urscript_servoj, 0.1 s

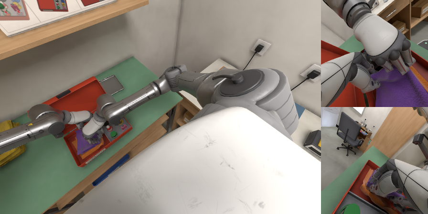R joints 45 29 -76 107 58 -40 -11, 466 97 53, -1 17 -98, -3 98 17, 0, tips 17 42 134, 25 61 134, 7 56 137, -12 47 60. L joints 67 46 -96 105 78 -36 -16, 553 98 53, 0 17 -99, -2 99 17, 0, tips 16 -35 135, 26 -50 135, 9 -52 136, -11 -47 60. Torso joints 889. Base. Head -40 60. Camera 108 -42 711, 39 -32 -86, -64 -77 0
servoj([0.7864, 0.5092, -1.3207, 1.8701, 1.0084, -0.6978, -0.1966]) # right
rq_move(255) # right
set_thumb([0.017, 0.042, 0.134]) # right
set_index([0.025, 0.061, 0.134]) # right
set_middle([0.007, 0.056, 0.137]) # right
set_ring([-0.012, 0.047, 0.060]) # right
servoj([1.1756, 0.8071, -1.6756, 1.8304, 1.3551, -0.6240, -0.2800]) # left
rq_move(254) # left
set_thumb([0.016, -0.035, 0.135]) # left
set_index([0.026, -0.050, 0.135]) # left
set_middle([0.009, -0.052, 0.136]) # left
set_ring([-0.011, -0.047, 0.060]) # left
set_torso([0.889])
set_base([0.000, 0.000, 0.0000])
set_head([-0.6947, 1.0398])

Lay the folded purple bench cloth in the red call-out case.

servoj([0.7870, 0.5096, -1.3207, 1.8697, 1.0097, -0.6977, -0.1971]) # right
set_thumb([0.018, 0.054, 0.130]) # right
set_index([0.025, 0.060, 0.134]) # right
set_middle([0.006, 0.051, 0.133]) # right
set_ring([-0.011, 0.046, 0.062]) # right
servoj([1.1763, 0.8083, -1.6753, 1.8317, 1.3558, -0.6245, -0.2802]) # left
rq_move(255) # left
set_thumb([0.017, -0.050, 0.130]) # left
set_index([0.024, -0.049, 0.134]) # left
set_middle([0.007, -0.049, 0.133]) # left
set_ring([-0.011, -0.046, 0.062]) # left
set_base([0.000, 0.000, 0.0001])
